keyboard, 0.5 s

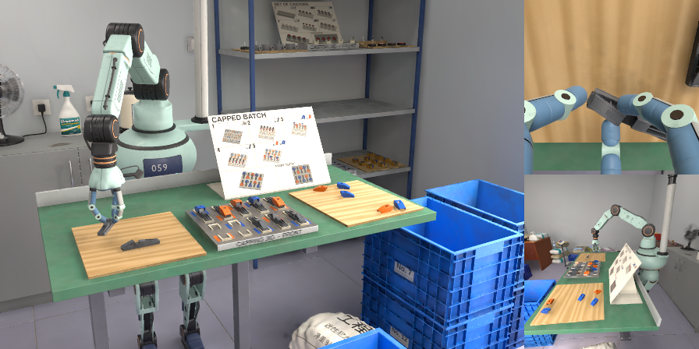R -429 536 1374, 0 100 -1, -7 -1 -100, 27, tips 0 -34 147, 13 7 146, -14 7 146. Base. Camera 603, 0 29 96, 100 1 0

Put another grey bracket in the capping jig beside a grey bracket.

> d120 r17 w14 q10 x15
